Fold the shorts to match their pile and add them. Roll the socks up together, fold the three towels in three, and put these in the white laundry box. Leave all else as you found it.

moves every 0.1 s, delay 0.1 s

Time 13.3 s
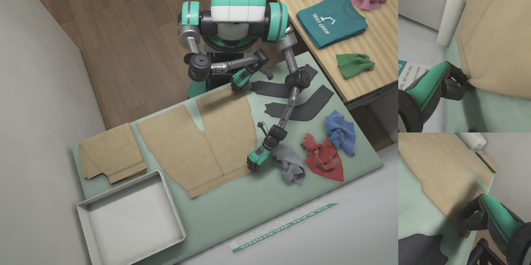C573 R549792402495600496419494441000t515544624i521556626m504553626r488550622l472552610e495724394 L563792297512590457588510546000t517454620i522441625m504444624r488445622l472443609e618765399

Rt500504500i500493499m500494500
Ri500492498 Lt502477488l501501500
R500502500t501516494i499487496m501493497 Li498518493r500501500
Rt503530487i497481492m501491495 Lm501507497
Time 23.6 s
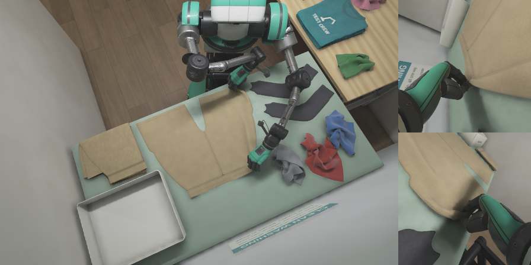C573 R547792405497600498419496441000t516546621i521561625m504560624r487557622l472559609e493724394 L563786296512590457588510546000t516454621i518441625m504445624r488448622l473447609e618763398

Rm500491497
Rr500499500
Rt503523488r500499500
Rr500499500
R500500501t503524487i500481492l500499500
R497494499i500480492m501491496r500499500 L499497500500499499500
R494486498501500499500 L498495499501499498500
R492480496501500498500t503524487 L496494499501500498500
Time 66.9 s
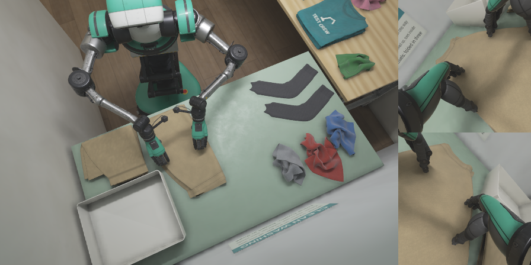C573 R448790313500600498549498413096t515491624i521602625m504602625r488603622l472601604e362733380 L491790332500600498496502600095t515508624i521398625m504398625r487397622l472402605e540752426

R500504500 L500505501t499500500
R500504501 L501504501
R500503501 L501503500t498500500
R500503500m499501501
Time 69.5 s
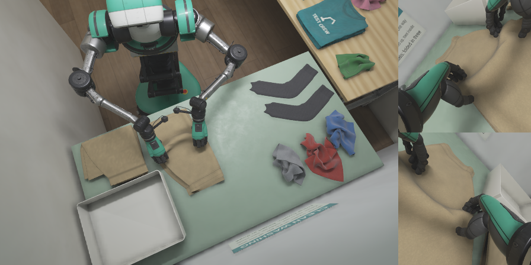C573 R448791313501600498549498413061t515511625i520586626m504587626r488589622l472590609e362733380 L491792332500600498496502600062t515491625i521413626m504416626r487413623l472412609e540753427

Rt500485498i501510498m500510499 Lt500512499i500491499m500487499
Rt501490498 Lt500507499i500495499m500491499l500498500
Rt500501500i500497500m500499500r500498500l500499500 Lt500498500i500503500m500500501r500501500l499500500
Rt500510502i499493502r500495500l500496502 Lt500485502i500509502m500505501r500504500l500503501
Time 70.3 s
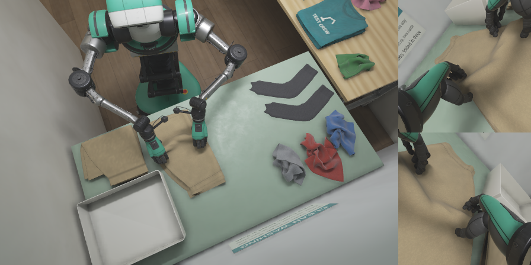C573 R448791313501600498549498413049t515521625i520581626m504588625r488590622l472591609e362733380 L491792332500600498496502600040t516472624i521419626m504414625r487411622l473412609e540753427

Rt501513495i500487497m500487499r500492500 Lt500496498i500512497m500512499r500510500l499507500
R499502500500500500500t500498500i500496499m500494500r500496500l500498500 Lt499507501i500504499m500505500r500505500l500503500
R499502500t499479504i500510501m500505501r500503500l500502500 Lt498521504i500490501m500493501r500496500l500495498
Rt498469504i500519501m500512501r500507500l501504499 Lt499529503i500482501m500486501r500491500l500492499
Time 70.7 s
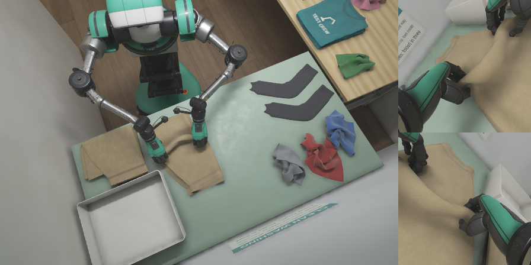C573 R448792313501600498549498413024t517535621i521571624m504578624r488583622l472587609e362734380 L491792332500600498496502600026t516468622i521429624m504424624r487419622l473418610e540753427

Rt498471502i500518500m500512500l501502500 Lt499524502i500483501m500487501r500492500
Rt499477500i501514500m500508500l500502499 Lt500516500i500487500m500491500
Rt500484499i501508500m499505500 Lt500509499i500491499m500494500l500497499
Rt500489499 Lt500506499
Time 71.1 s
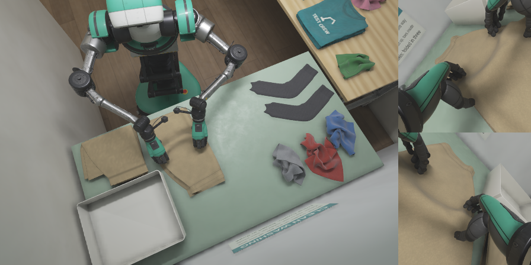C573 R448792313501600498549498413069t514505624i521590625m504590625r488590622l473589609e362734380 L491792332500600498496502600068t515494625i521411626m504411625r487411622l472411609e540753427

Rt500501500i500499500m500498501r500498500l500499501 Lt500499500i500501500m500501501r500502500l500500499
Rt501506501i500496500m500496501 Lt500492501i500505501r500504500l500503501
Rt501507501i500495500m500495500r500496500l500496501 Lt501478500i500512501m500506500
Rt501507500i500495500m500495500 Lt502466496i499518500m500509499l500502500
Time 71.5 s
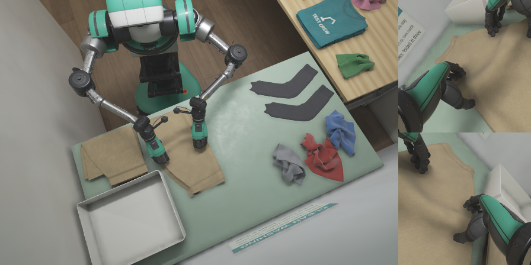C573 R448792313501600498549498413075t515500624i521591625m504589626r488588622l472590609e362734380 L491792332500600498496502600069t515494624i521410625m504410625r487413622l472411609e540753427

Ri500495500m500495500r500496500l500496500 L500502500500500500500t502464492i499520498m500512498r500503500l500504500
Rt500505500i500495500m500496500 Lt502474492i500519497m500513498r500508500l500508500
Rt500506500i500495500m500495500r500496500l500497500 Lt501489496m500511499r500511500l499508500
Rt500507500i500495500 Lt499504502i500504500m500505501r500506500l500505500
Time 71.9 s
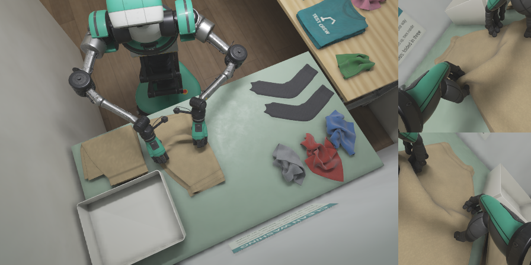C573 R448792313501600498549498413065t515505624i521585625m504585625r488584622l472585609e362734380 L491792332500600498496502600014t517457618i521431624m504424623r487419622l472418609e540753427

R500503500500500500500i500495500m500495500r500496500l500497500 Lt498516506i500497501m500500502r500503500l500503500
Rt500507500 L500500500500500500500t498526506i500490502m500494502r500497500l501498500
Ri499495500m500495500r500496500l500496500 Lt499518504i500495501m500499501r500502500l500502500
R499503500500500500500t500506500m500495500 Lt499512502i500493501m500497501r500500499l500500499
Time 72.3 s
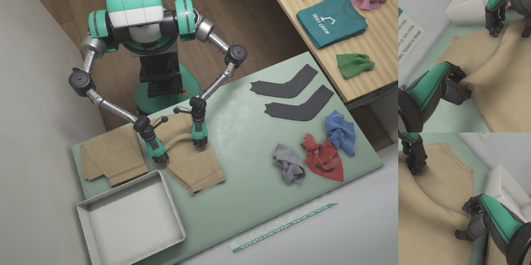C573 R448792313501600498549498413056t515510624i521580625m504581625r488580622l472581609e362734380 L491792332500600497496503600035t515476624i521427625m504425625r487423622l472421609e540753427

Rt500506500i500497500 Lt500505500
Rm500498500 Lt500504500i500495500r500499500l500499500
Rt500501500r500499500l500499500
Rt501513499i500493499m500496499r500494500l500494500
Rt502526496i499487498m500493499
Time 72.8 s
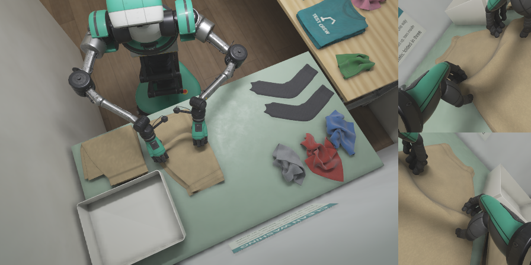C573 R448792313501600498549497413050t515513624i521577625m504578625r488577622l472579609e362734380 L491792332500600497496503600045t515483624i521423625m504424625r487423622l472421609e540753427

Rt502532493i499484497m500491498r500495499
Rt501519496m500492499r500494499l500495500 Li500499500
Rt500506499i500494499m500492499r500492500l500493500
Rt499497502i500498501m500494500r500492500l500492500 Li501500501
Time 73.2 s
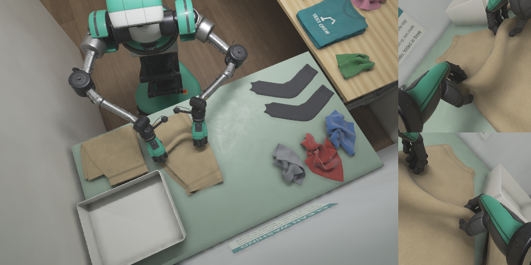C573 R448792313501600498549497413013t517539620i520563623m504570624r488570621l472572609e362734380 L491792332500600497496503600046t515484625i521422625m504424625r487423622l472421609e540753427

Rt499494502i500500501r500494500 Lt500500499
Rt499494502m500497500r500496500l501496500 Lt500499500
Rt499494502r500496500l501497500 Lt500499500
Rt499495502i501501501m500498501 Li500500499
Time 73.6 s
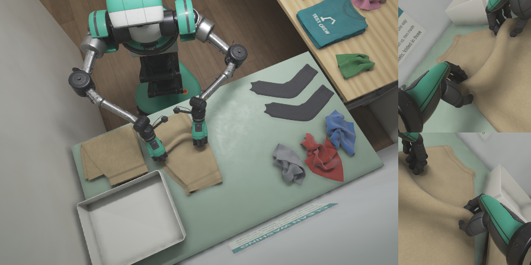C573 R448792313501600497549497413015t516534622i520562624m504566624r488563622l472564609e362734380 L491792332500600497496503600045t515484624i521423626m504423625r487423622l472421609e540753427

Rl500498500 Lm499499500
Rt500497501m500498500 Lt500499500i500500499
Rm500497500r500498500l500498500
Lm500501500r500501500l500501500
R499503500500500500500t500497501i500502501m500499500r500501500l500501500 Lt500497500r500505500l500504500
Rr500503500l500504500 Lt501485497i499507499m500504499l500505500
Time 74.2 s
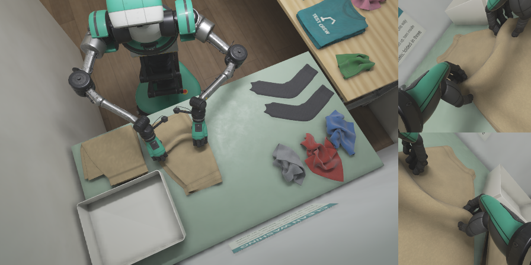C573 R448792313502600497549497413018t516530624i521562625m504565626r487559622l473560609e362734380 L491792332500600497496503600045t515483624i521423625m504423625r487423622l472421609e540753427

Rt500492501i500508501m500506500r500511500l500511500 L500501499499500500500t502472493i499514498m500507498
Rt499498501i500503500m500501500r500506500l500506500 Lt503467489i499518497m500510498r500503500l500503500
Rt499494501i500506500m500504500r500506500l500507500 L501501500t502475491i500515497m500510498r500504500l500504500
R499503500500500500500t499497501i500502500m499500500r500500499l500501500 Lt501486495i500512497m500509499r500506500l500506500
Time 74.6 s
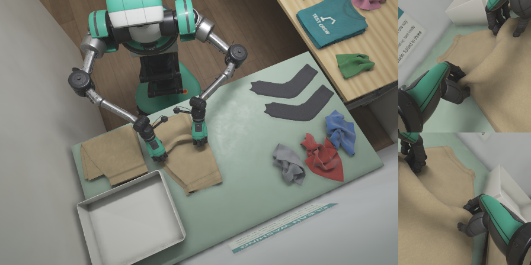C573 R448791313502600497549497413025t515528624i521567625m504568625r487567622l473569609e362734380 L491792332500600497497504600011t517459619i520435623m504430623r487429622l472427609e540753427

Rt499497500 Lt501490497i500512497m500507499r500507500l500507500
Rt499500500m500499500 L500501500500500500500t501493498i500511498r500506500l500506500
R499504501499501500500t500502500i500499500r500495500l500495500 Lt500494498m501505499r500505500
Rt501513497i500494499m500497499 L500501500499500500500r500504500l501503500
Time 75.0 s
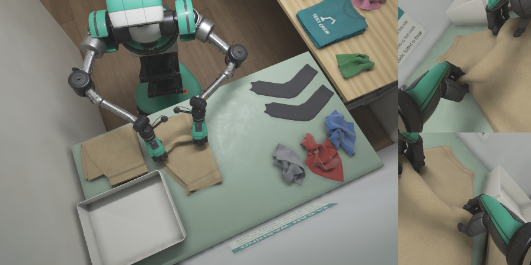C573 R448791313502600497549496413026t515527624i521568625m504568625r487568621l472570610e362734380 L491792332500600496497504600004t517455619i521435624m504436624r487436622l472434609e540753428

Rt502524492i499488497m500494498 Lt501489496i499513497m500506499l501503500
R500503499500500499500t504532486i499483494m500491497l500498500 Lt501488495i499513496m500507498
R500502499499500499500t503525488i499486495m500491497r500498500l500498500 L500502500500500500500t502482492i499517495m500509498r500502500l500502500
R499502500i500487495 L500502501499500500500i499517494r500503500l500502500
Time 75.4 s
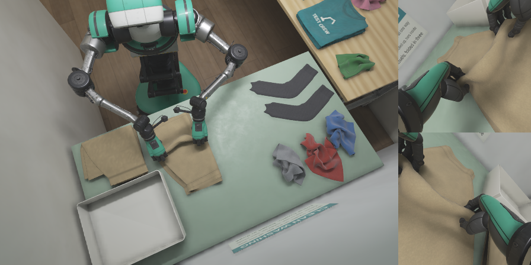C573 R448792313502600496549495413008t516541621i521562624m504566624r487563621l472565610e361734380 L491792332500600495497505600004t517456620i521436625m504437624r487439622l473438609e540753428

Rt503521490i500486496m501492498r500497500l500498500 Lt501483492
R499502500500500500500 Lt501484493m500509497r500503499l500502500
Rt502522489i499485495m500491497r500497500l500498500 Lt501486494i500516495m500508497
Rt502523489i499484494m500490497r500496500l500497500 Lt502481490i500519493m501510496
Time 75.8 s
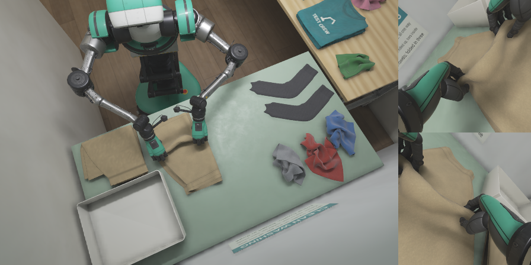C573 R448792313503600495549494413005t517542621i521562624m504564624r487563622l472563610e360734380 L491792332500600493497507600003t517455620i520436625m504438625r487441622l473440609e541753428

Lt502480490i500520493r500502500l500501500
hold
Rt502524488i499483494r500497499 Lt502479490
L500502500t502479489
R499502500m500490496r501496499l500499500 Li499521493m500511496r501502499l500501500
hold
Rt502525487i498482493 L500501500
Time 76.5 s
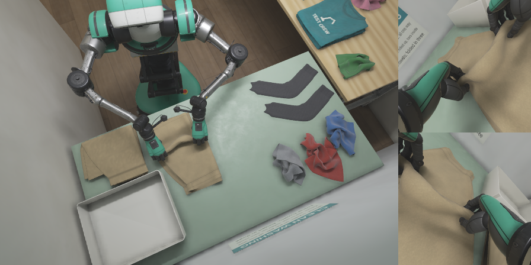C573 R448791313504600494549493413004t517542621i522562625m504562625r487560622l472559610e360734380 L491792332500600493497507600002t518455620i522437626m504439626r487443622l472442609e541753428

Lt501478489i498521492r500503500l500501500
R499501500r500497499 Lm501511495
Li499522491l500501500
Lt502477488i500522492m501511495
Rm501490496
hold
Lr500502499
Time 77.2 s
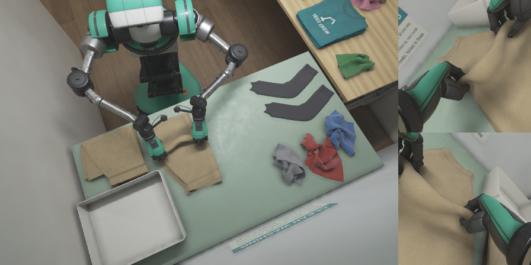C573 R448791313504600494549493413004t517542621i521562625m504562625r487560622l472559609e360734380 L491792332500600494497506600002t518455621i522437626m504439626r487444622l472444609e541753428

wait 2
R499500500 L499499501
R499497500 L499496501
R499494500 L500493500
R500491500 L500491500
R500488500r500497499 L500488500
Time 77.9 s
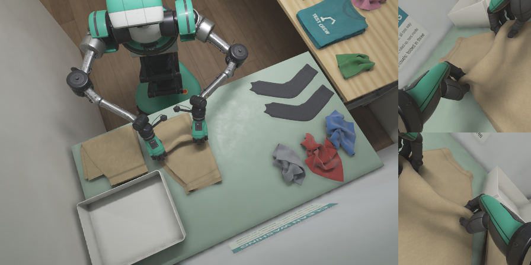C573 R448790313503600495549494413004t517543621i521562625m504561625r487559622l472559609e360733380 L491790332500600494497506600002t518455621i523437626m504439626r487445622l472444609e541753428

R500487500l500499500 L499487501
R500486500 L500486500
R500486500 L500485500m501512495
R500484500498500499500 L500483500498500500500
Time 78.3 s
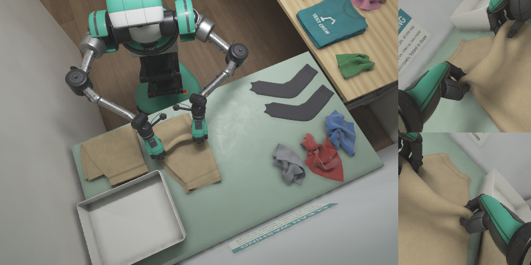C573 R448785313503600495549494413004t517543621i521562625m504561625r487559622l472558609e360731381 L491785332500600494497506600002t518455621i523437626m504439626r487445622l472444609e541751428

R499482501496500498500 L500482502495500500500l500501500
R499479502494500497500 L500480502494500499500
R500478502494500497500 L500478502493500499500
R499476501494500497500 L500476501493500500500e505491505
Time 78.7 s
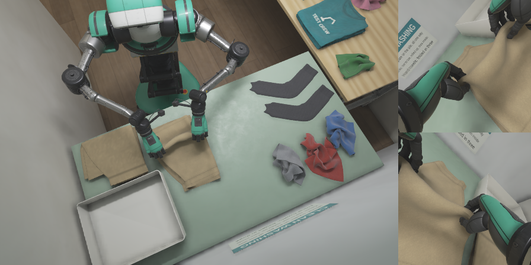C573 R448777313506599489549487414004t517543621i521562625m504561625r487559622l472558609e358729381 L491777332501599487497513599002t519455621i523437626m505440626r487445622l472445609e542750428

R499474501494500497500 L500475502493500500500r500502500
R500472501494500497500 L500472502494500500500
R499472501495500497500 L500472502494500500500
R500481501497500498500 L500480501496500500500i497522491
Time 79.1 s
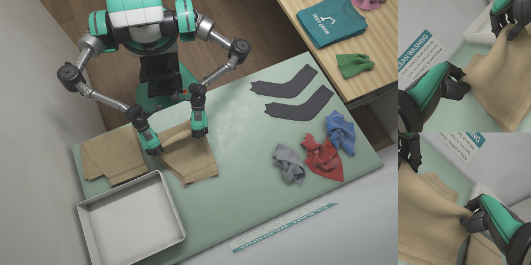C573 R448766313511597480548478415003t517543621i521562625m504561625r487559622l472558609e354725383 L491766332501598478497522598002t519455621i523437626m505440626r487445622l472445609e543747430

R500492501
Ri499481493 L500499500
Li500523491
hold
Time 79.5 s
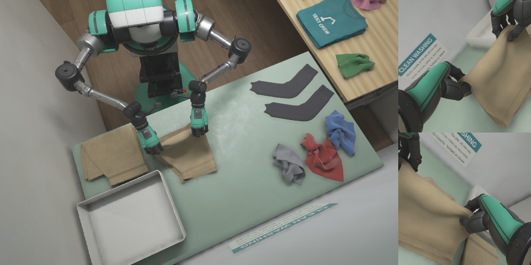C573 R448763313512597479548476416003t517543621i521562625m504561625r487559622l472558609e353724383 L491763332501597476497524597001t518455621i520437626m505440626r487446622l472445609e544746431

Rr501497499
Rt502525487
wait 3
R499484501498501499500e499491502 L499484501498500500500
R498469502497502499500 L499469502497501500500
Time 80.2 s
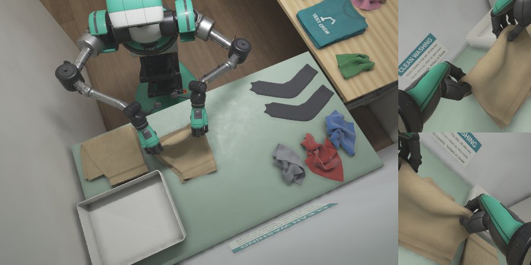C573 R448763313512597479548476416003t517543621i521562625m504561625r488558622l472558609e353724383 L491763332501597476497524597001t519455621i522437626m505440626r487446622l472445609e544746431

R498461503497503498500 L499461504497502500500
R498464504498503498500 L499464504497502500500
R498467503498503499500 L498467503497502500500
R498469503497503499500 L498469502497502500500
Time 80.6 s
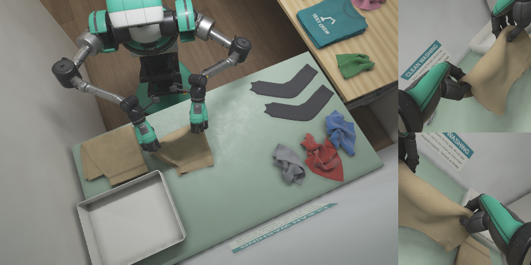C573 R447750314514596475544471415003t517543621i521562625m504561625r488558622l472558609e352718385 L490750333500596472499528596001t519455621i522437626m505440626r487446622l472445609e544742430

R498471503497503499500 L498471503498502500500e499488498
R497473503498503499500 L498473503497502500500
R498476503498503499500 L498476503497502500500
R497481503497503499500 L497480503497502500500
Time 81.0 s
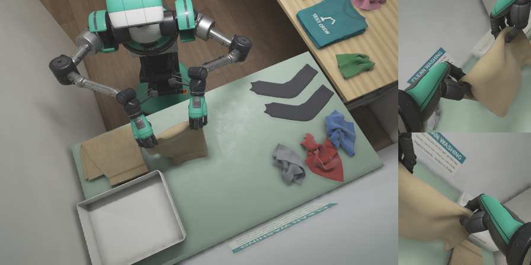C573 R447738315514595471540468414003t517543621i521562625m504561625r488558622l472558609e352714386 L489738334499595468502532595001t519455621i522437626m505440626r487446622l472445609e543738429

R494483502 L494483502
R489484500498502500500 L490485501498501500500
R484485498 L484485499498501500500
R479486497499502499500 L479486497498501500500
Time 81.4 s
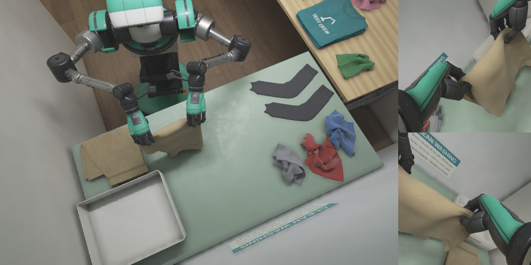C573 R444731315514594468537465414003t517543621i521562625m504561625r488558622l472558609e351711387 L487731334498594465504535594001t519455621i522437626m505440626r487446622l472445609e542736427

R474487495499502499500 L474487494498502500500
R470488493498501499500 L471488493
R469490492 L469489492499501500500
R468492491499501500500 L469491492498501500500e481490482
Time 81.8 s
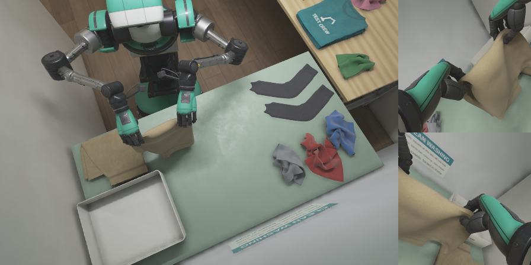C573 R434726313514593466535463414003t517543621i521562625m504561625r488558622l472558609e345711390 L477726332498593463506537593001t519455621i522437626m505440626r487446622l472445609e536734420

R469494491499502500500 L470494491498502500500
R471495491 L472496491
R473497491499502499500 L473498491499501501500
R475499491 L475498491498501500500
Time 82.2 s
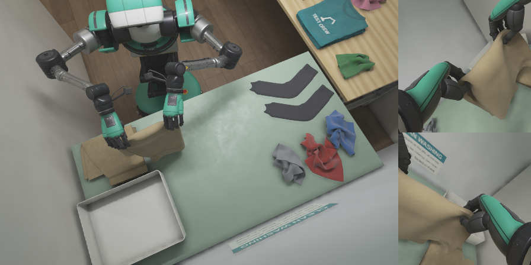C573 R422723309514592464533462414003t517543621i521562625m504561625r488558622l472558609e338713393 L465723328497592462508538592001t519455621i522437626m505440626r487446622l472445609e528731413

R476500491499501500500e489501507 L476499490
R475499491499501500500 L476499490
R475498491 L475499491499501501500
R475499491499501500500 L475498491
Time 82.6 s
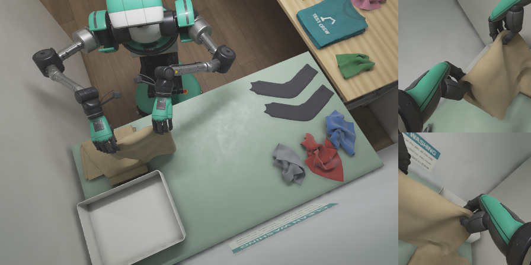C573 R413723305514592463532461414003t517543621i521562625m504561625r488558622l472558609e333714395 L456723324497592461509539592001t519455621i522437626m505440626r487446622l472445609e521730407

R476499491499501500500 L476499490e481493491
R475499491499501500500 L476499490499501500500
R475499491499501500500 L476499491
R475500491499501500500 L475499491498501500500
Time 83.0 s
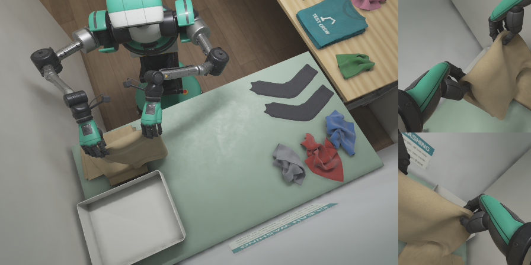C573 R401723300513591462530459414003t517543621i521562625m504561625r488558622l472558609e329716397 L444723319496592460510540591001t519455621i522437626m505440626r487446622l472445609e513727403

R475499490499502499500 L475499490
R475499490 L475499490
R475499490499501500500 L475499490
R474499491499501500500 L475499490499501501500
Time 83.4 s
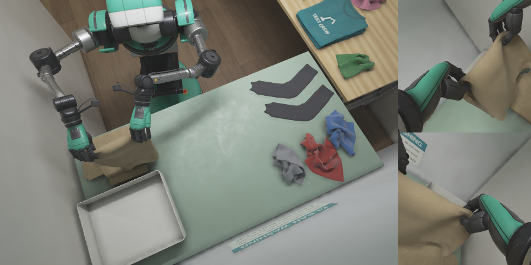C573 R391723296513591461528458414003t516543621i521562625m504561625r488558622l472558609e326718399 L434723314496591459510541591001t519455621i522437626m505440626r487446622l472445609e503726400

R474498490 L474499490
R475498490499501500500 L475499490498501500500
R475499490 L474499490
R474499490499501500500 L474499490e475492500
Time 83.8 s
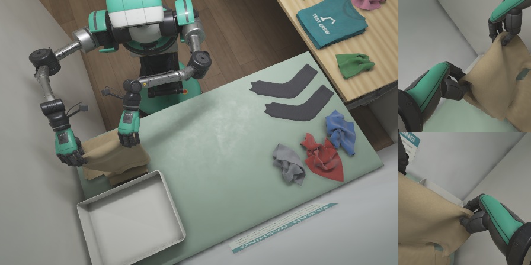C573 R380723291513591460528458414003t516543621i521562625m504561625r488558622l472558609e325720400 L424723310495591458511542590001t519455621i522437626m505440626r487446622l472445609e493725398

R474499490499501500500 L474499490499501500500e475488501
R476499491499501499500 L476499491e476487502
R485499495499501500500 L485500495e485492502
R494498498499501500500 L494499499499500501500
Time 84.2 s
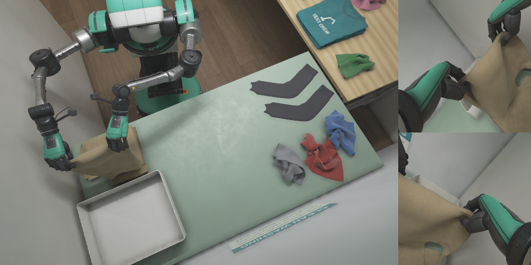C573 R370724287513590459526457414003t516543621i521562625m504561625r488558622l472558609e324721400 L413723305495590458513543590001t519455621i522437626m505440626r487446622l472445609e482721398

hold
hold
R501499501
hold
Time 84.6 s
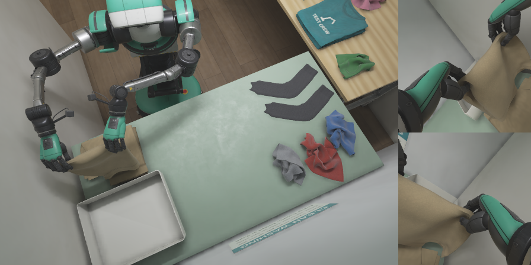C573 R368723286513590458526456414003t516543621i521562625m504561625r488558622l472558609e324721400 L412723305494590457512543589001t519455621i522437626m505440626r487446622l472445609e481720398

hold
hold
hold
hold
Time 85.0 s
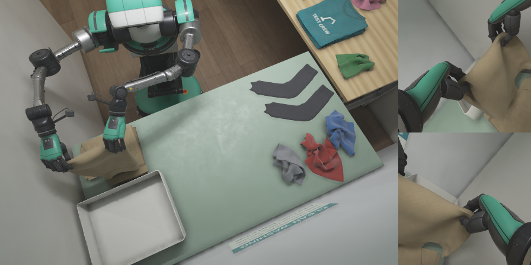C573 R368723286513590458526456414003t516543621i521562625m504561625r488558622l472558609e324721400 L412723305494590457512543589001t519455621i522437626m505440626r487446622l472445609e481720398

hold
hold
hold
hold
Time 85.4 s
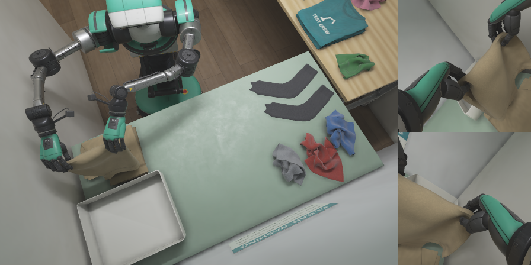C573 R368723286513590458526456414003t516543621i521562625m504561625r488558622l472558609e324721400 L412723305494590457512543589001t519455621i522437626m505440626r487446622l472445609e481720398

hold
hold
hold
R501498499 L501498499
